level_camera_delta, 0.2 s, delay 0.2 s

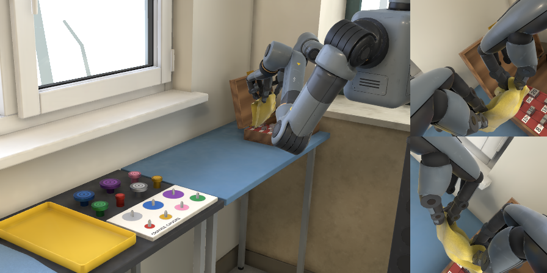R 259 427 1882, -5 100 -6, -94 -3 34, 0, tips 12 40 122, 24 52 125, 6 56 125, -14 43 56. L 215 425 1818, 13 97 20, 60 8 -80, 0, tips 16 -39 124, 24 -53 126, 6 -53 121, -14 -43 56. Base. Camera 618, 1 30 95, 100 -3 0

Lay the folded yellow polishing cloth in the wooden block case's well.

R524500591507502498500t510537479i498479489m500480488r500500501 L523498590507502498500t507460477i498527487m500510494r500500500 B500500500
